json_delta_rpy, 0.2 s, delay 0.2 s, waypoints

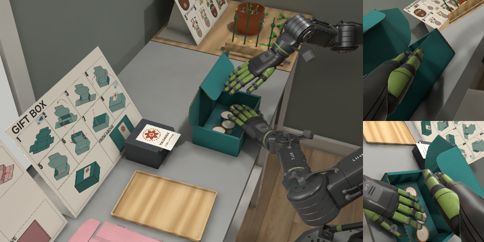R 475 -18 157, 0 -2 -100, 77 64 -1, 30, tips 56 104 74, 26 143 97, 4 154 102, -16 145 97, -40 123 85. L 474 20 2, 38 -30 -87, -67 56 -49, 30, tips 55 -104 74, 27 -144 96, 4 -153 102, -18 -145 97, -40 -123 85. Base. Camera 265 1055 948, 30 -70 -65, -91 -41 1

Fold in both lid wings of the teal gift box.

{"right": {"position": {"x": -31.5, "y": -3.2, "z": 10.0}, "rotation": {"roll": 0.3, "pitch": -0.2, "yaw": 0.1}, "thumb": {"thumb_x": 0.3, "thumb_y": 0.3, "thumb_z": 0.2}, "index": {"index_x": -0.3, "index_y": -1.0, "index_z": 0.9}, "middle": {"middle_x": 0.0, "middle_y": 1.5, "middle_z": -1.5}, "ring": {"ring_x": -2.8, "ring_y": -2.3, "ring_z": 2.7}, "little": {"little_x": -0.1, "little_y": -0.1, "little_z": 0.1}}, "left": {"position": {"x": -3.5, "y": 2.8, "z": -17.8}, "rotation": {"roll": 0.2, "pitch": 1.3, "yaw": 0.3}, "grip": 0.28, "thumb": {"thumb_x": -0.4, "thumb_y": 0.3, "thumb_z": 0.0}, "index": {"index_x": 0.3, "index_y": 6.8, "index_z": 7.7}, "middle": {"middle_x": 0.1, "middle_y": 0.2, "middle_z": 0.1}, "ring": {"ring_x": -0.1, "ring_y": 0.0, "ring_z": 0.0}, "little": {"little_x": 0.1, "little_y": 0.5, "little_z": 0.4}}, "base": {"forward": -0.8, "left": -0.5, "turn_left": 0.0}}
